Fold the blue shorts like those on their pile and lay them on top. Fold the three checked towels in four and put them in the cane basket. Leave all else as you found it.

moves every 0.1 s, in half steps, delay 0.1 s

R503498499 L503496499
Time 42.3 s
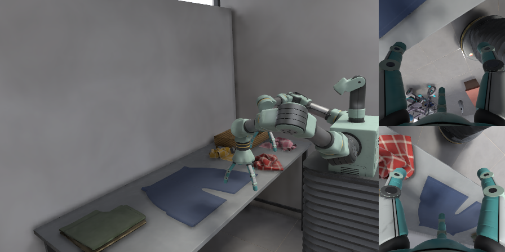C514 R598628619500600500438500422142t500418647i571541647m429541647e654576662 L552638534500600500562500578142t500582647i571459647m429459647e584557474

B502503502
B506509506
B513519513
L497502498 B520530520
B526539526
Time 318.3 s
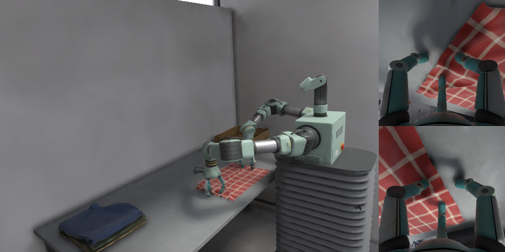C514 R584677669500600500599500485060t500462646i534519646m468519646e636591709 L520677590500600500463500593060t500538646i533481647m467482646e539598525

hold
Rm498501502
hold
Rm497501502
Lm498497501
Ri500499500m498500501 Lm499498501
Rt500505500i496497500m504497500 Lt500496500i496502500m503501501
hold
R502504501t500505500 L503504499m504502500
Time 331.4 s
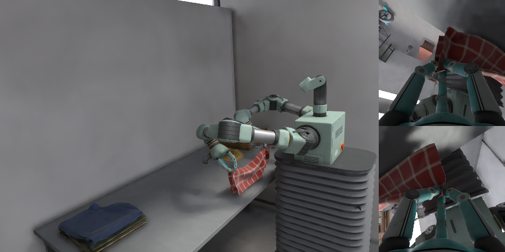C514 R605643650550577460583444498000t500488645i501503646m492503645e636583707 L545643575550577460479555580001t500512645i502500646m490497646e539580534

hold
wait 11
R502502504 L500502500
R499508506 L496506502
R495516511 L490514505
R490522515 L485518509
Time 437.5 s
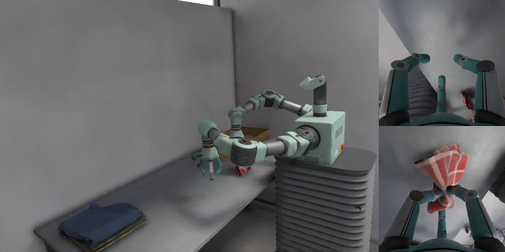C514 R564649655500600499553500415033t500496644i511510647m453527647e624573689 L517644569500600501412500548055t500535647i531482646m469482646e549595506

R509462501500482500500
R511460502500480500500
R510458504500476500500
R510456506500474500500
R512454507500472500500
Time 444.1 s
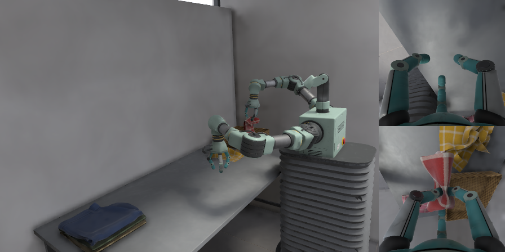C514 R606615735488599509466488593033t500496644i509512646m453527647e683557739 L534643594500600500412500547055t500535647i531482646m469482646e566595531

B509430504
B509432504
B508437503
B507444502
B506454502
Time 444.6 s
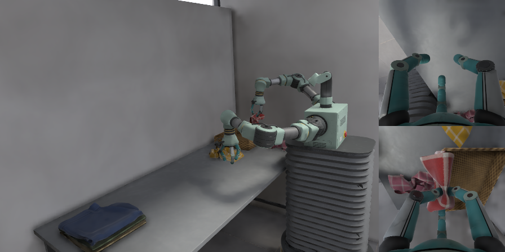C514 R622615762488599508465488593033t500496644i509512646m453527647e699557766 L552643620500600500411500546055t500535647i531482646m469482646e584595557

B504465502
B503479501
R498496492501500498500 B501491500
hold
L499500494500500500500
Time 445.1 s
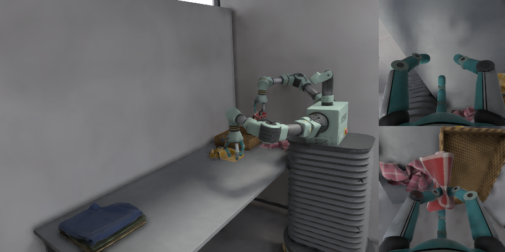C514 R627615770489599509465488593033t500496644i509512646m453527647e703557775 L557644628500600500411500545055t500535647i531482646m469482646e590595566

hold
hold
hold
hold
hold
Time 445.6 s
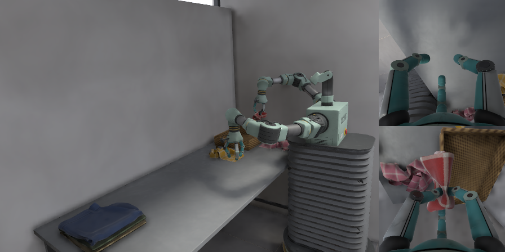C514 R627615770489599509465488593033t500496644i509512646m453527647e704557775 L557643628500600500411500546055t500535647i531482646m469482646e590595566

hold
hold
hold
hold
hold
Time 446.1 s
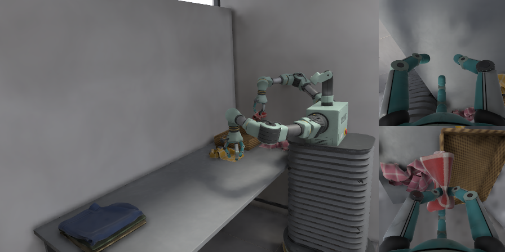C514 R627615769489599509465488593033t500496644i509512646m453527647e703557775 L557644627500600500411500545055t500535647i531482646m469482646e590595566

hold
hold
hold
hold
hold
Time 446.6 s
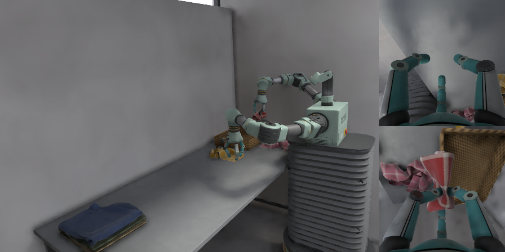C514 R627615769489599509465488593033t500496644i509512646m453527647e703557775 L557644627500600500411500545055t500535647i531482646m469482646e590595566

hold
hold
hold
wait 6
R500498504
R494498510501500503500
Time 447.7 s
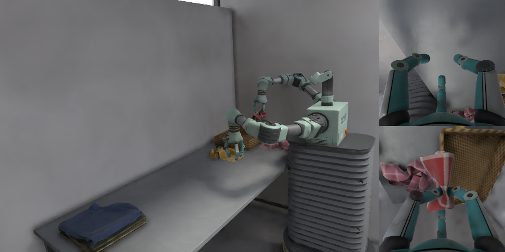C514 R627615769489599509465488593033t500496644i509512646m453527647e703557775 L557644627500600500411500545055t500535647i531482646m469482646e590595566

R487498518502500504500
R482498524504500505500
R476498530506500506500
R472498537507500507500
R467498545508500510500
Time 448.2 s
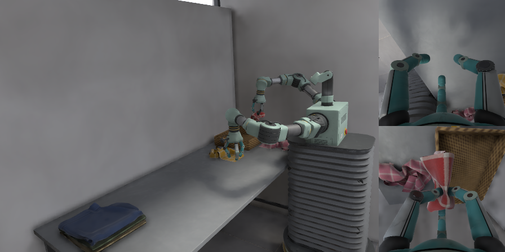C514 R623615773486598511465485593033t500496644i509512646m453527647e701558775 L557644627500600500411500545055t500535647i531482646m469482646e590595566

R464498553510498511500
R464498558509498513500
R463498559510498514500
R465498560510500514500
R465496560510500514500
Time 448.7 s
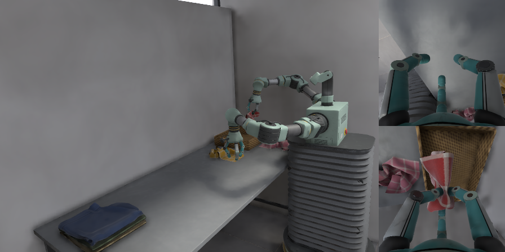C514 R615615784479596516466477591033t500496644i509512646m453527647e698561775 L557644627500600500411500545055t500535647i531482646m469482646e590595566

R466498561510500511500
R469498561510500511500
R471498562510500511500
R472500563510500514500
R475500567510500514500
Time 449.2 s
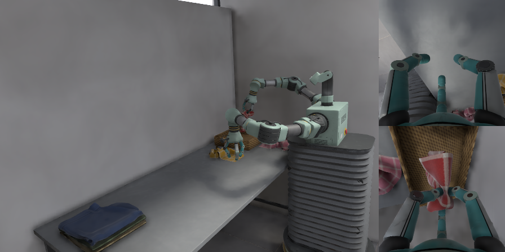C514 R607615797472593522468469590033t500496644i509512646m453527647e694565776 L557644627500600500411500545055t500535647i531482646m469482646e590595566

R477502571510500514500
R479506574510500514500
R480508577510500514500
R483512577510500514500
R486512576510500514500
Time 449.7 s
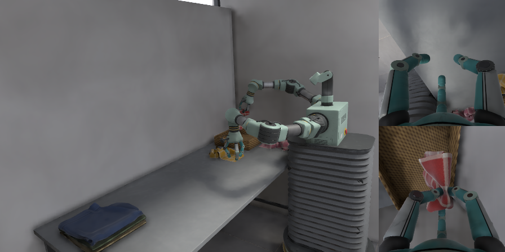C514 R602616811464589529471460587033t500496644i509512646m453527647e692571777 L557644627500600500411500545055t500535647i531482646m469482646e590595566

R488516573510500514500
R490516569510500514500
R492520561510500514500
R494522555511500512500
R496530547508500510500
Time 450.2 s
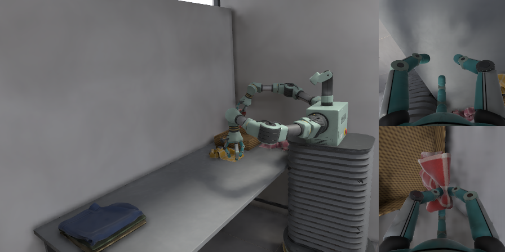C514 R598620826456583534475452584033t500496644i509512646m453527647e690578779 L557644627500600500411500545055t500535647i531482646m469482646e590595566

R495536542506500506500
R496544533
R497550527503500502500
R500548519
R502544515
